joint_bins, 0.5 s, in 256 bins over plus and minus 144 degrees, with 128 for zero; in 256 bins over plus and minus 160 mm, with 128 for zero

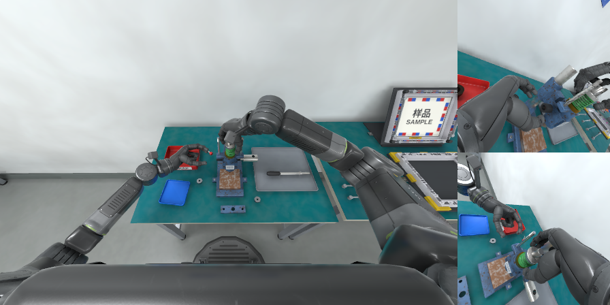R joints 60 28 -61 115 51 -80 34, 429 -8 1016, -1 3 -100, 76 64 1, 50, tips 15 14 125, 24 79 125, 6 79 125, -10 40 66, -21 39 59. L joints 8 38 -27 99 105 -27 12, 447 102 926, 0 -97 -24, -100 -1 0, 48, tips 15 -15 124, 24 -78 125, 7 -79 125, -10 -40 66, -21 -39 59. Torso joints 359. Base. Head 0 52. Camera 69 1 1444, 61 0 -79, 0 -100 0

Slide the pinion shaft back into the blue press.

131 127 130 128 131 125 128 135 128 128 128 128 128 128 128 128 128 128 128 128 128 128 128 128 128 128 128 128 128 128 128 128 128 128 128 128 128 128 128 128 128 128 128 128 128 128 128 128 128 128 128 128
